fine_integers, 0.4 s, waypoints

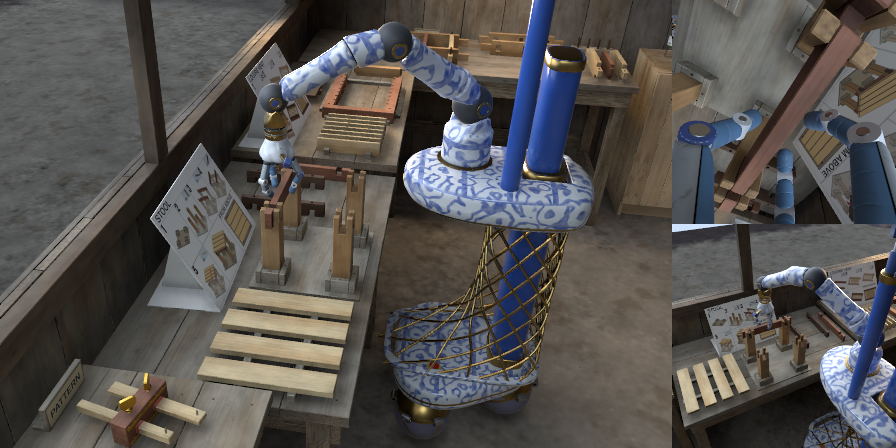R 550 270 962, -3 0 -100, 100 2 -3, 48, tips 0 -34 147, 27 16 146, -26 16 146. Base. Camera 170 1790 1816, 12 -84 -53, -99 -16 3
55049,27040,96188,-21861,-22256,402,4804,0,-3428,14671,2678,1623,14590,-2595,1594,14577,0,0,0

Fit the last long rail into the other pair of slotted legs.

55149,24841,102366,-21111,-23000,389,5767,0,-3674,14664,3135,1810,14685,-3218,1869,14671,0,2,-1
